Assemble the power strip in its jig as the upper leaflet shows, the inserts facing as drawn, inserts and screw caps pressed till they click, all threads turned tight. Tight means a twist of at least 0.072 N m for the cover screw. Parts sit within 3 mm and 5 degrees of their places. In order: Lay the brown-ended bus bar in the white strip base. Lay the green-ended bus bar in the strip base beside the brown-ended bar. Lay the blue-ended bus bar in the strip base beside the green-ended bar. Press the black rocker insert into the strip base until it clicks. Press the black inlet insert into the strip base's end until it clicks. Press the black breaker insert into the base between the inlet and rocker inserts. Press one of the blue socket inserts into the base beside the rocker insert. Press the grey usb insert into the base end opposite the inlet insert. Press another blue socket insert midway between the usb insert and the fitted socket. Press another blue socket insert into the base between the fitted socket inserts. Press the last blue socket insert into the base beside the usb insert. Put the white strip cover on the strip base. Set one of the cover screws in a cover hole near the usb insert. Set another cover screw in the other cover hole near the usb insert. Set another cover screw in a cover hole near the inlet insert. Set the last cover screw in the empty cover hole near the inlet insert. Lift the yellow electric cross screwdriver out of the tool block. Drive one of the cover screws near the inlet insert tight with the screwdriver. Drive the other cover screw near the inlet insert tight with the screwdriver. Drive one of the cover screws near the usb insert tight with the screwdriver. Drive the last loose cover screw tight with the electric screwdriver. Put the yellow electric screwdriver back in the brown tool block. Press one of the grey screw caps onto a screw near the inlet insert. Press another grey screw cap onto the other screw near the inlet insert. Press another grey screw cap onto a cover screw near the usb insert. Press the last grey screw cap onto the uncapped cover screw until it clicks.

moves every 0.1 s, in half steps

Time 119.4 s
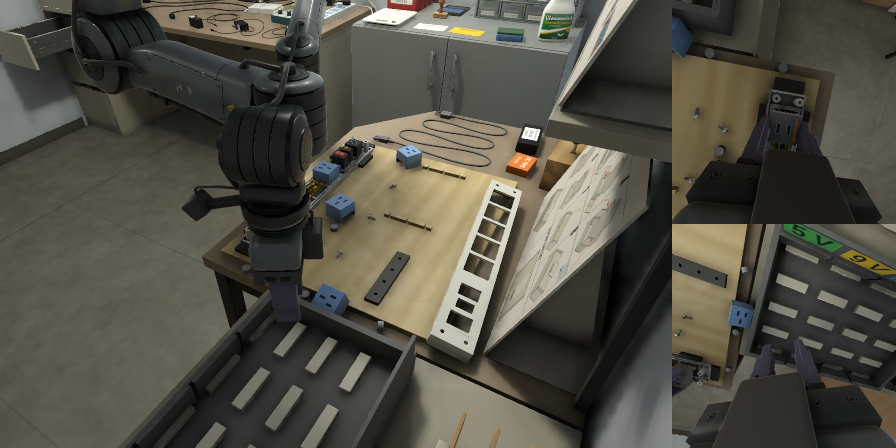C539 R483604340500600500498500400031e429545399 L468620404482594471415500552039e490545507

hold
hold
L500502500
L500506500
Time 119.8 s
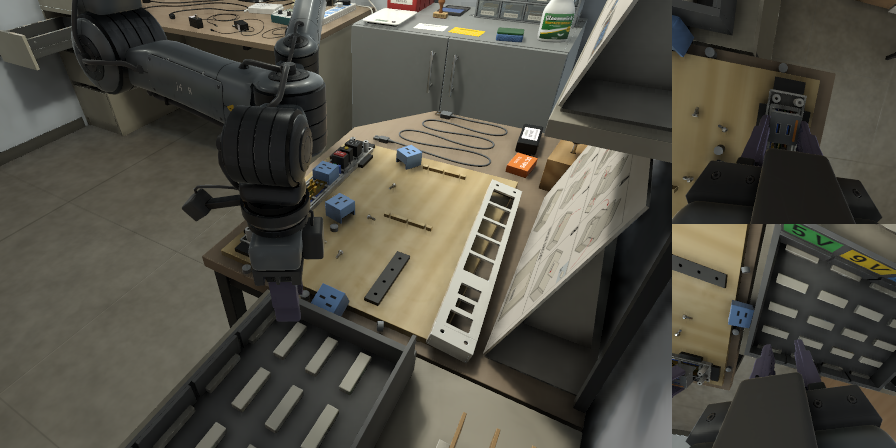C539 R484604340500600500498500400031e429545399 L468620405483594471414500551039e490545507

L499510498
L499512498
L500514500
L500514500
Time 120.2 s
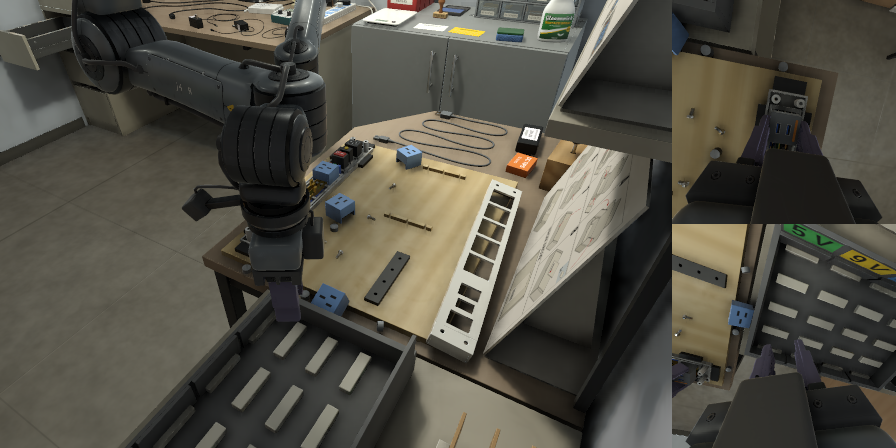C539 R484604340500600500498500400031e429545399 L467623404483594471414500551039e490545506

L500512500
L501514502
hold
hold
